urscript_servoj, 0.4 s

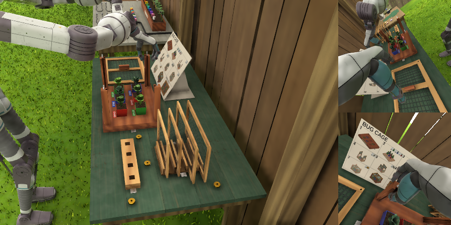R joints 83 8 -89 75 40 -72 75, 787 169 221, 1 1 -100, 100 0 1, 41, tips 21 27 153, 34 88 154, 9 88 154. L joints 51 60 -35 83 102 -85 -69, 641 455 276, 0 0 -100, -17 99 0, 119, tips 22 14 152, 30 -130 154, 6 -130 154. Torso joints 564. Base. Camera 569 -1377 939, 18 79 -58, 98 -20 3
servoj([1.4454, 0.1467, -1.5600, 1.3143, 0.6965, -1.2569, 1.3126]) # right
rq_move(168) # right
set_thumb([0.021, 0.027, 0.153]) # right
set_index([0.034, 0.088, 0.154]) # right
set_middle([0.009, 0.088, 0.154]) # right
servoj([0.8886, 1.0492, -0.6131, 1.4410, 1.7734, -1.4822, -1.2109]) # left
rq_move(0) # left
set_thumb([0.022, 0.014, 0.152]) # left
set_index([0.030, -0.130, 0.154]) # left
set_middle([0.006, -0.130, 0.154]) # left
set_torso([0.564])
set_base([0.000, 0.000, 0.0000])

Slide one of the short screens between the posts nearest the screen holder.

servoj([1.4534, 0.1482, -1.5591, 1.3193, 0.7058, -1.2626, 1.3114]) # right
rq_move(161) # right
set_thumb([0.021, 0.026, 0.153]) # right
set_index([0.034, 0.091, 0.154]) # right
set_middle([0.009, 0.090, 0.154]) # right
servoj([0.8874, 1.0485, -0.6139, 1.4396, 1.7731, -1.4819, -1.2117]) # left
